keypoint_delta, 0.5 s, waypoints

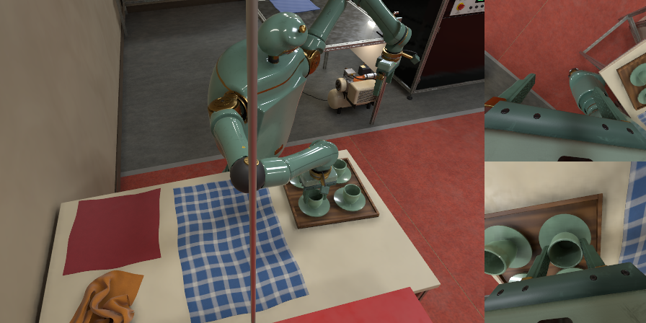R 230 915 768, 1 100 0, -97 1 -23, 56. L 545 744 1200, 0 100 0, -64 0 -77, 110. Base. Camera 1774, -2 69 72, 100 2 0

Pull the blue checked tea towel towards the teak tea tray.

R500499500524499506474499494 L500500500 B500500500
